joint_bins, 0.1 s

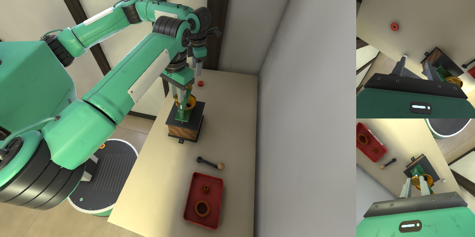R joints 109 11 -92 74 -73 97 -167, 633 10 1079, 0 0 -100, -77 64 0, 22. L joints 104 36 -97 75 101 -94 -125, 699 256 1009, -1 -1 -100, 29 -96 0, 54. Torso joints 554. Base. Camera 688 -378 1474, -9 60 -80, 100 7 -6

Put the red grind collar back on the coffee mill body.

126 126 127 126 127 127 128 0 126 132 124 122 127 132 154 126 127 128 128 128
